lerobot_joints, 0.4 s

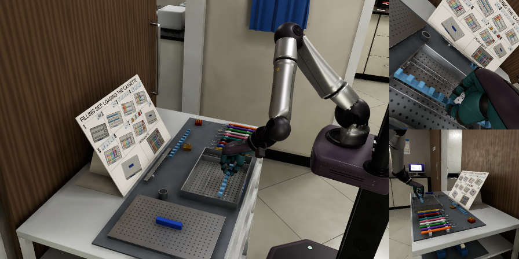R joints -5 48 65 121 -105 69 121, 384 316 926, 11 -2 -99, 99 13 11, 0, tips 15 36 124, 16 58 125, 7 45 63, -10 42 56, -22 42 51. Torso joints 688. Base. Camera 58 1297 1646, 38 -79 -48, -89 -45 5
{"j1.pos": -5.1, "j2.pos": 48.4, "j3.pos": 64.5, "j4.pos": 120.6, "j5.pos": -105.2, "j6.pos": 69.4, "j7.pos": 120.9, "grip.pos": 0, "thumb_x.pos": 15.1, "thumb_y.pos": 36.5, "thumb_z.pos": 124.2, "index_x.pos": 15.8, "index_y.pos": 58.3, "index_z.pos": 125.4, "middle_x.pos": 6.6, "middle_y.pos": 45.1, "middle_z.pos": 63.1, "ring_x.pos": -10.3, "ring_y.pos": 42.1, "ring_z.pos": 56.0, "little_x.pos": -21.8, "little_y.pos": 41.6, "little_z.pos": 50.8, "t1.pos": 687.7, "forward.pos": 0.0, "left.pos": 0.0, "turn_left.pos": 0.0}

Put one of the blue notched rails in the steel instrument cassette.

{"j1.pos": -7.2, "j2.pos": 49.1, "j3.pos": 62.8, "j4.pos": 121.6, "j5.pos": -107.9, "j6.pos": 71.2, "j7.pos": 124.1, "grip.pos": 0, "thumb_x.pos": 15.9, "thumb_y.pos": 49.1, "thumb_z.pos": 119.7, "index_x.pos": 17.7, "index_y.pos": 45.7, "index_z.pos": 120.5, "middle_x.pos": 6.6, "middle_y.pos": 45.1, "middle_z.pos": 62.9, "ring_x.pos": -10.2, "ring_y.pos": 43.6, "ring_z.pos": 56.1, "little_x.pos": -21.3, "little_y.pos": 41.3, "little_z.pos": 50.9, "t1.pos": 687.7, "forward.pos": -0.1, "left.pos": -0.2, "turn_left.pos": 0.0}
